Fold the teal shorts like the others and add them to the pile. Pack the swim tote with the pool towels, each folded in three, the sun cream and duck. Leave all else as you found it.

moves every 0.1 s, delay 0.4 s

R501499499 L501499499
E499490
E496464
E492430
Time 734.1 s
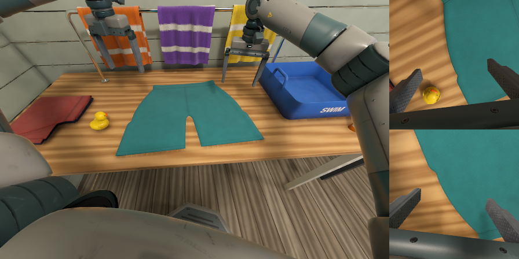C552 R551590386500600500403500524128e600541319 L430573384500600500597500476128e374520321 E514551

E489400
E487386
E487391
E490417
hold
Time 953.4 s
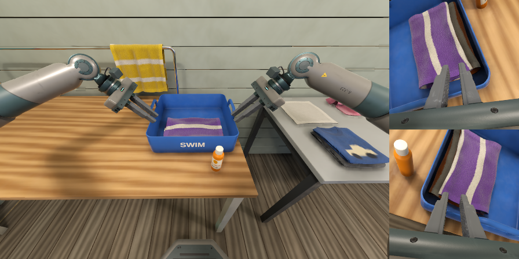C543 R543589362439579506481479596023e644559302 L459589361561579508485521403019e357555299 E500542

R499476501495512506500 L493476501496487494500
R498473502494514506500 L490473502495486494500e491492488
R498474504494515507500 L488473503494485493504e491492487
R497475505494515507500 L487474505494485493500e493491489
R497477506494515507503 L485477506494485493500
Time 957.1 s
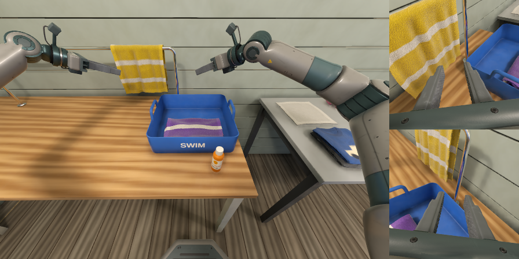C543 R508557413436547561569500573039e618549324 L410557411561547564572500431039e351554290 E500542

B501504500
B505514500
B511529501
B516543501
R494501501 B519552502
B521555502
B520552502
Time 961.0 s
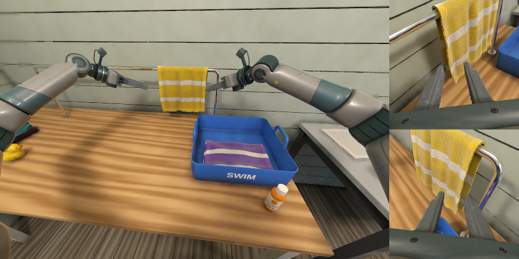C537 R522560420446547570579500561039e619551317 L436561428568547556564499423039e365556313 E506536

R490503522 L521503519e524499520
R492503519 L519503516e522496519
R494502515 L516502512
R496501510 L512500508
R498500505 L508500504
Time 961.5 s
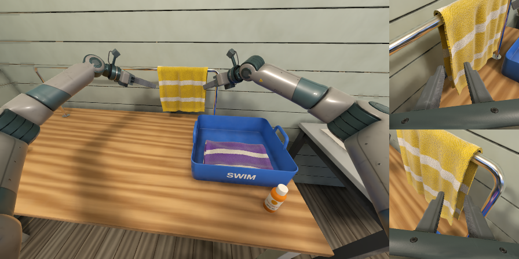C537 R518562431448548571581500559039e609551322 L444563437568547556564499423039e374556321 E506536

hold
hold
hold
hold
hold
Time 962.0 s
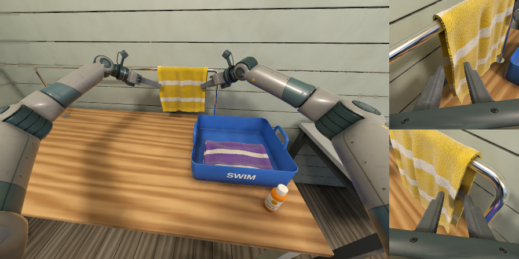C537 R515563436448547571581500559039e604552324 L449564441568547557564500423039e378556325 E506536

L500498499
R500499498
hold
L501498498
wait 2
R499499499 L503499498500501501500
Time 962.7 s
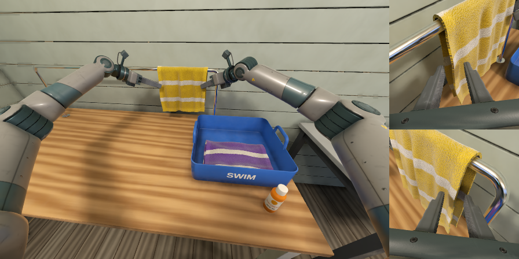C537 R515563435448547571581500559039e604552324 L449564441568547557564500423039e379556325 E506536

R497499500 L506499497
R493499500501499501500 L511499497
R490499501501498501500 L514499496
R488499500501497500500 L516499497
R488498501500497500500 L516498497
R489498500500497500500 L515498498
R490498500500497500500 L514498498
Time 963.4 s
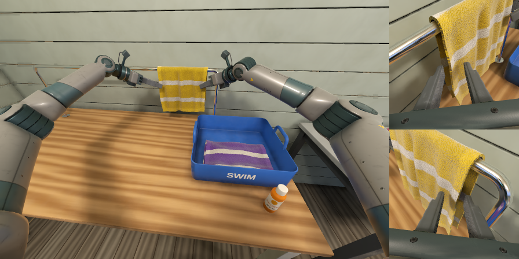C537 R513563436447547571580500559039e603552325 L452564441568547556563500423039e379555325 E506536

R492499499 L511499498
R495499500 L509499498
R497499499500499500500
hold
hold
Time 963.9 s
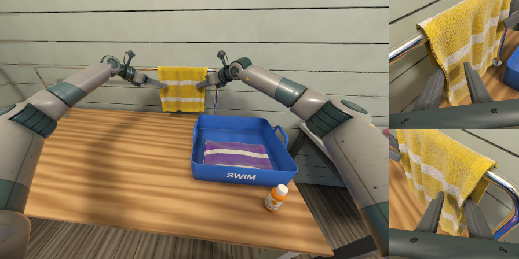C537 R508563437444547569578500563039e599552327 L457564440568547556564500423039e381555326 E506536

hold
hold
hold
hold
hold
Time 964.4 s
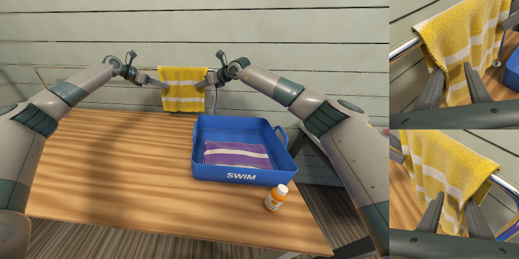C537 R507563437444547568577500564039e598552327 L458564440568547556564500423039e381555327 E506536

R502499500501500500487 L501499501501500500487
R502500502501500500474 L501499502501500500474
R503501503 L501500504
R502501503500500500487 L501500504500500500494
R502500503 L501500504500500500494
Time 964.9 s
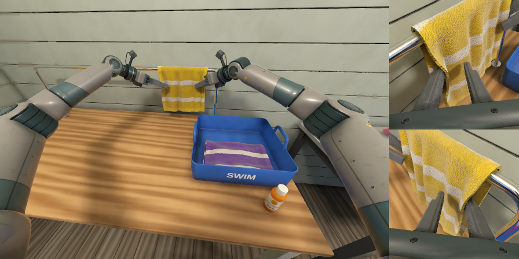C537 R507563437444547568577500564034e598552327 L458564441568547556564500423030e381555327 E506536

R502500503 L501500503
hold
hold
hold
L501498499
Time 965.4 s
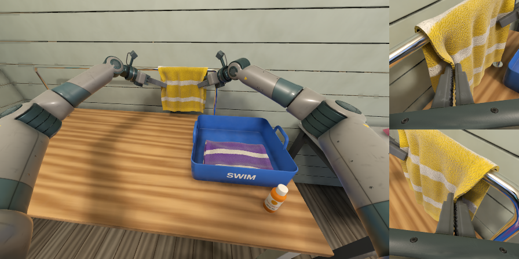C537 R508564439444547568577499564003e597553327 L458565443568547556563500423005e383556328 E506536

hold
hold
hold
hold
hold
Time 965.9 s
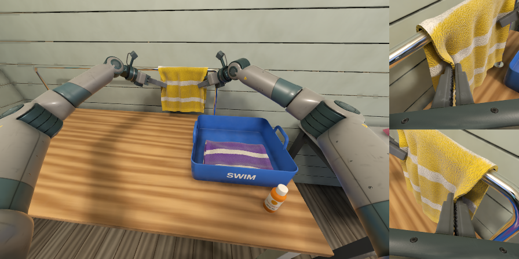C537 R508564439444547568577499564003e596553327 L458565443568547556563500423005e383556328 E506536

hold
hold
hold
hold
hold
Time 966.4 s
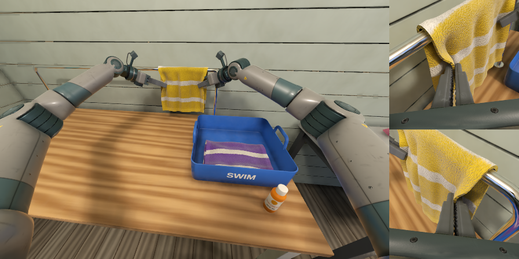C537 R508564439444547568577499564003e596553327 L458565443568547556563500423005e383556328 E506536

hold
hold
hold
hold
hold
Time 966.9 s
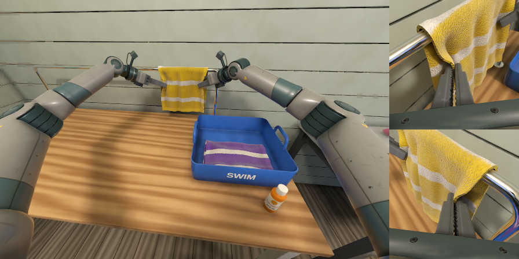C537 R508564439444547568577499564003e596553327 L458565443568547556563500423005e383556328 E506536

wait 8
L502499498500500500508
L502499497500500500495
L502499498
L501499499
L501499500
hold
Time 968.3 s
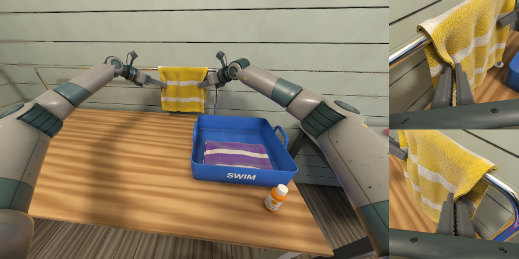C537 R508564439444547568577499564003e596553327 L458565443568547556563500423011e383556328 E506536

hold
hold
hold
hold
hold
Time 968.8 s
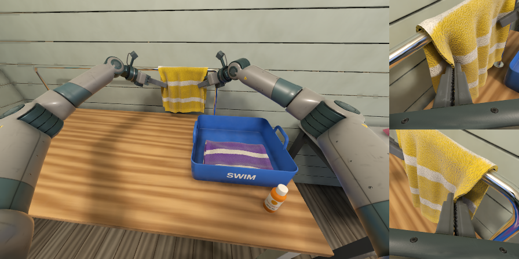C537 R508564439444547568577499564003e596553327 L458565443568547556563500423003e384556328 E506536

hold
hold
hold
hold
hold
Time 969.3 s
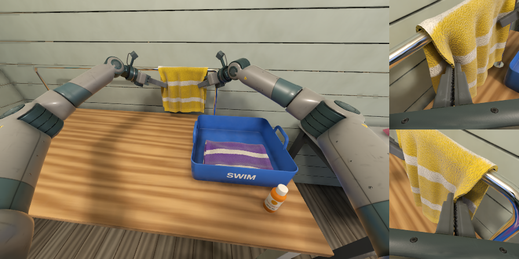C537 R508564439444547568577499564003e596553327 L458565443568547556563500423003e384556328 E506536

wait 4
R501494493 L500494493
R500489486 L499489487
R500481478500500501500 L498480479
R499475471 L497473474e485486488
R500471470500499501500 L497469472500501499500
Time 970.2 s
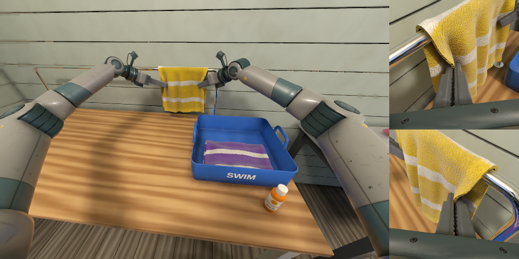C537 R508564439444547568577499564003e597553327 L458565443568547556563500423003e383556328 E506536

R500468471500498501500e512483493 L497467472500502499500
R499466473501497502500e511484493 L498466474501503498500
R499465475501496502500 L498463476502503498500
R499463476502496502500 L498462476502504498500
R500462477502495502500 L498459477502504498500
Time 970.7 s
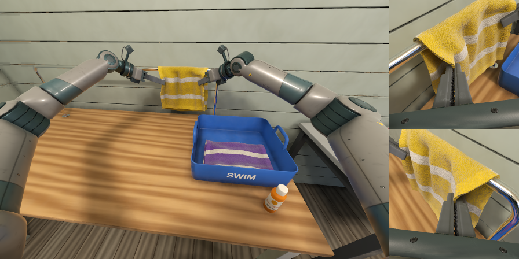C537 R508555430444546569577500564003e603547324 L457556435568546556563500423003e376551323 E506536

R501461478502496502500 L498460478501504498500
R500461479502495502500 L499460479502504497500
R500460481502496502500 L499459481502504497500e500486498
R500460482502496502500 L499460482502504498500
R500460483502497502500 L499458483501504498500
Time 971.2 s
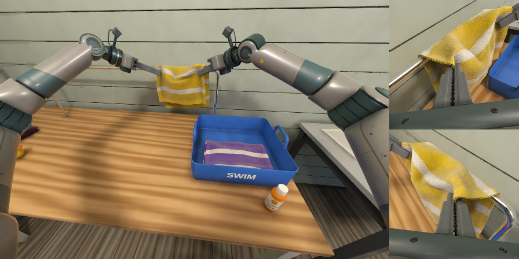C537 R507540420439543566574500568003e608540321 L456540425572543554560500420003e373546319 E506536

R500458483502497502500 L499459484501504498500
R500458485502497502500 L500457484501503498500
R500458485502496502500 L499458485502503498500
R500458485502496502500 L500457485502503498500e508481501
R501458485502497502500 L499458485502503498500
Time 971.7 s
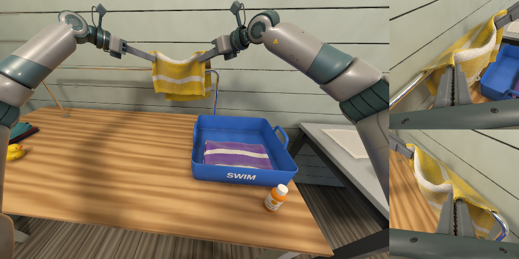C537 R507524413434540564570500571003e609534319 L455524418577540551555500417003e372540317 E506536

R500457485502497502500 L500458485501503498500
R500458485502497502500 L500457485501503498500
R500456484502497502500 L501457484501504498500
R501456484501496502500 L501455483501504498500
R502453482501496502500 L501453482501504498500e515474501
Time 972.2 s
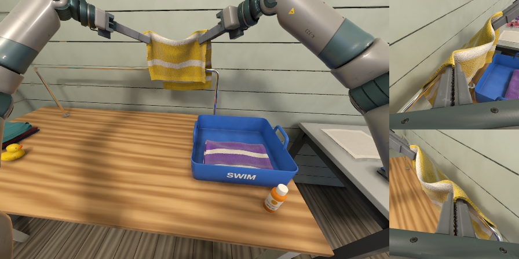C537 R506506407431536562567500574003e607526317 L454506412580536548552500414003e375532317 E506536

R503451482501496502500 L502451482501504499500
R503451481502496502500 L503451481501504499500
R504454480501496501500 L504454480501504499500
R505463480501496501500 L504463480501504498500
R506473478501496502500 L504473479501504498500
